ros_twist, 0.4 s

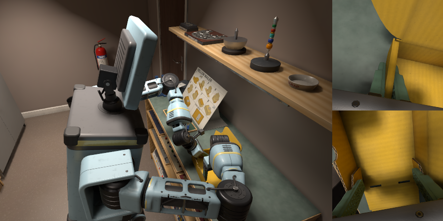R 451 -101 43, 0 0 -100, 100 -1 0, 85. L 482 56 22, 69 -3 -73, -6 -100 -2, 9. Base. Camera 79 -664 848, 21 81 -55, 96 -27 -3

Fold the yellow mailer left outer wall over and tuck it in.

right_twist: {linear: {x: 0.016, y: -0.002, z: 0.001}, angular: {x: 0.00, y: 0.00, z: 0.00}}
right_gripper: {position: 0.087}
left_twist: {linear: {x: 0.016, y: -0.001, z: 0.000}, angular: {x: 0.00, y: 0.00, z: 0.00}}
left_gripper: {position: 0.001}
cmd_vel: {linear: {x: 0.000, y: 0.000}, angular: {z: 0.000}}
